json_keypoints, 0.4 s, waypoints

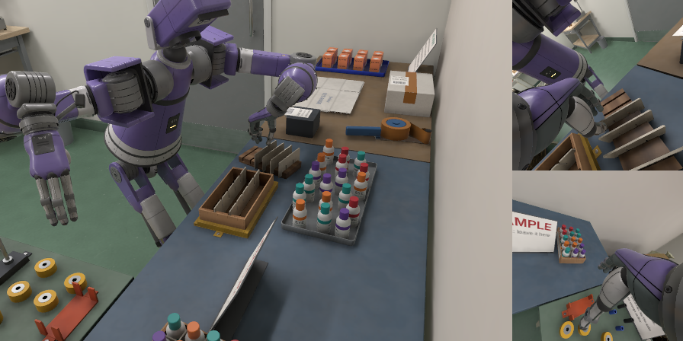R 330 -540 274, 0 0 -100, 86 -50 0, 96, tips 15 -12 123, 21 106 124, 4 106 125, -13 107 122. L 322 134 107, 1 -1 -100, 100 1 1, 22, tips 15 -28 124, 23 -65 125, 6 -65 125, -10 -41 66. Base. Camera 1017 -839 741, -51 68 -53, 81 59 -2
{"right": {"points": [330.0, -539.4, 393.6, 279.8, -510.7, 273.5, 380.1, -568.9, 273.7], "thumb": [15.0, -12.0, 123.1], "index": [21.1, 105.6, 124.2], "middle": [4.0, 106.3, 125.3], "ring": [-12.5, 106.7, 121.6]}, "left": {"points": [321.4, 135.1, 227.5, 343.3, 134.3, 107.7, 301.5, 134.1, 107.3], "thumb": [14.8, -28.3, 124.3], "index": [23.4, -65.4, 125.4], "middle": [6.4, -65.0, 125.2], "ring": [-10.2, -40.5, 66.3]}, "base": [0.0, 0.0, 0.000]}

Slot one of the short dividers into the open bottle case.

{"right": {"points": [330.1, -539.2, 393.5, 279.9, -510.7, 273.4, 380.2, -568.9, 273.7]}, "left": {"points": [310.9, 163.1, 209.7, 332.0, 163.0, 89.7, 290.0, 163.3, 89.6], "thumb": [14.8, -28.9, 124.2], "index": [23.3, -64.8, 125.3], "middle": [6.3, -65.1, 125.2], "ring": [-10.3, -40.5, 65.6]}, "base": [0.0, -0.1, 0.000]}
